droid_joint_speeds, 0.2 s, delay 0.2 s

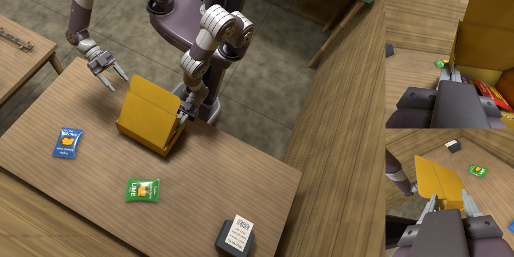R joints 12 25 39 87 -110 -67 36, 462 -77 269, 10 87 -49, 99 -15 -7, 58. L joints -13 52 84 66 21 -115 6, 421 178 125, 99 10 7, 10 -99 -2, 6. Torso joints 770. Base. Camera 778 423 1114, -37 -17 -91, -58 81 8

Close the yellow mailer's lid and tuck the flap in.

[-0.72, -0.21, -0.14, 0.07, -0.18, 0.63, 0.48, 0.39, -0.01, 0.00, 0.00, 0.00, 0.01, 0.00, 0.00, 0.95, 0.000, 0.000, 0.000, 0.00]
